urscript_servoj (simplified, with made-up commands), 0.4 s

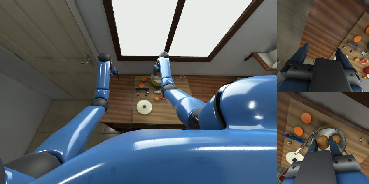R joints 15 38 60 5 -92 -34, 660 -357 172, 13 5 -99, 32 -95 -1, 41. L joints -14 40 71 0 -110 14, 634 74 245, 0 0 -100, 0 -100 0, 94. Torso joints 784. Base. Camera 95 -17 893, 48 -13 -87, -25 -97 0
right: servoj([0.2705, 0.6609, 1.0537, 0.0865, -1.6023, -0.5849])
right: rq_move(144)
left: servoj([-0.2504, 0.6948, 1.2315, -0.0002, -1.9257, 0.2506])
left: rq_move(0)
set_torso([0.784])
set_base([0.000, 0.000, 0.0000])

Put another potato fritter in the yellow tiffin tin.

right: servoj([0.2716, 0.7053, 0.9655, 0.0820, -1.5562, -0.6305])
right: rq_move(146)
left: servoj([-0.2504, 0.6954, 1.2304, 0.0000, -1.9260, 0.2508])
set_base([0.000, 0.000, 0.0001])
